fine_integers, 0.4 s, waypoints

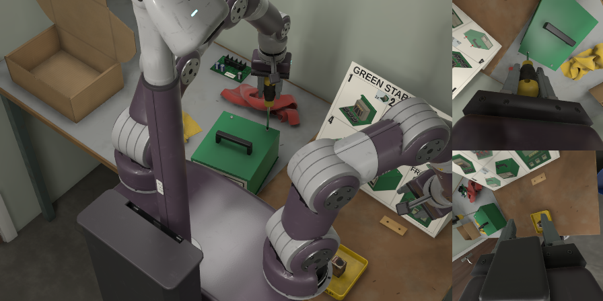R 428 -255 1099, 27 41 -87, -17 -87 -47, 54. L 515 205 1090, 2 1 -100, -50 87 0, 33. Base. Camera -530 -501 2313, 51 41 -76, 63 -78 0
42810,-25545,109851,-26401,3243,-3152,5370,51472,20527,108954,-8102,30168,11,3300,0,0,0

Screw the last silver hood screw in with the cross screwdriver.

42827,-25553,109849,-26403,3244,-3154,5370,51373,20817,108660,6746,30555,51,0,1,-20,-1
